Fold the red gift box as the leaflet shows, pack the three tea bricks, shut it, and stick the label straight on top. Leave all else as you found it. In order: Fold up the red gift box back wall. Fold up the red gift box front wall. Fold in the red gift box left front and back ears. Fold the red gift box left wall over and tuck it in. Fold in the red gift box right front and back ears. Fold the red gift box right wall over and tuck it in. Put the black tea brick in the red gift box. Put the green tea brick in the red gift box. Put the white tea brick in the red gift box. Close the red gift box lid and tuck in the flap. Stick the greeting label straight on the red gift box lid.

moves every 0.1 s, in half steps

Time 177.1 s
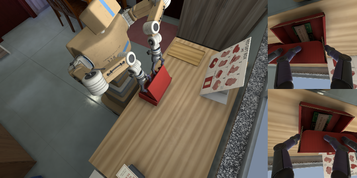C562 R508700360534594498537488592068t500458646i500541646e448621324 L528700392516594471569510571067t500542646i500459647e532615461

R466558532490490494500 L456556518496508490500
R470560528492490490500t500510499 L462560516492508490500t500488500
R476560522496490486500 L468560512488508492500
R480548516508488480500t500511499 L478546512476512498500e530538516
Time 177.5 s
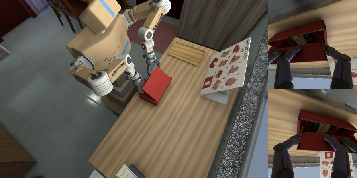C562 R502712364540591494532493594068t500457646i500541646e452626326 L523713396522592467573507568067t500542646i500459647e533620457

R482528510520482474500t500511499 L484526512466518508500t500488499
R482508506534478468500t500512499 L488506514456522520500
R482494502542476466500t500512499 L490492514452524526500
R486486500546480466500 L494486512450520530500
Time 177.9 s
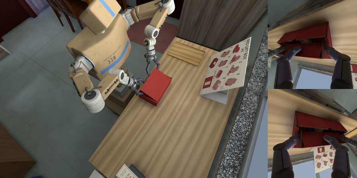C562 R499715364557581516516469594069t500456646i500541646e437640307 L521715399508581442580530552066t500541646i500459647e545633478

R488488498548484468500t500513499 L498486510452514532500
R494490496552496472500t500513499e362594457 L502486508454502538500
R498488492554508478500t500514499 L506486504458492542500
R504488494550516488500 L506486500468482542500
